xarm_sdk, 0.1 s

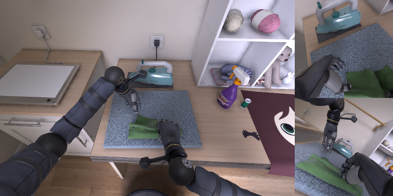R 408 -53 817, 49 14 -86, 87 0 50, 0, tips 15 43 123, 21 56 126, 4 55 124, -13 51 122, -27 53 109. L 519 47 817, -47 -30 -83, -87 0 49, 50, tips 15 -14 124, 21 -79 125, 4 -80 125, -13 -80 122, -27 -82 109. Base. Head 0 50. Camera 127 0 1368, 64 0 -77, 0 -100 0
right.set_servo_cartesian([408.3, -53.1, 816.7, 149.9, -7.0, 94.0])
right.set_gripper_position(0)
right.move_thumb(15.3, 43.3, 122.9)
right.move_index(21.2, 56.3, 125.7)
right.move_middle(4.4, 55.4, 124.3)
right.move_ring(-12.6, 50.7, 121.6)
right.move_little(-27.2, 53.1, 109.4)
left.set_servo_cartesian([519.0, 47.2, 817.1, 149.7, -15.1, -81.4])
left.set_gripper_position(447)
left.move_thumb(14.8, -14.0, 124.3)
left.move_index(21.1, -79.4, 125.5)
left.move_middle(3.8, -79.5, 125.3)
left.move_ring(-12.7, -79.9, 121.6)
left.move_little(-27.4, -82.1, 109.4)
base.move(0.0, 0.0, 0.0)
head.move(0.0, 50.1)

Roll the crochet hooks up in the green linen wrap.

right.set_servo_cartesian([404.6, -54.1, 812.7, 148.9, -7.0, 94.2])
right.move_thumb(17.1, 55.6, 117.9)
right.move_index(20.2, 47.2, 121.8)
right.move_middle(4.6, 52.6, 123.0)
right.move_ring(-12.6, 50.6, 121.6)
right.move_little(-27.3, 53.0, 109.4)
left.set_servo_cartesian([518.8, 47.1, 817.1, 149.7, -15.0, -81.4])
left.move_thumb(14.9, -13.8, 124.3)
left.move_index(21.2, -79.6, 125.5)
left.move_middle(3.7, -79.9, 125.3)
left.move_ring(-12.7, -80.3, 121.6)
left.move_little(-27.5, -82.9, 109.3)
base.move(-0.1, 0.0, 0.0)
head.move(0.0, 50.0)
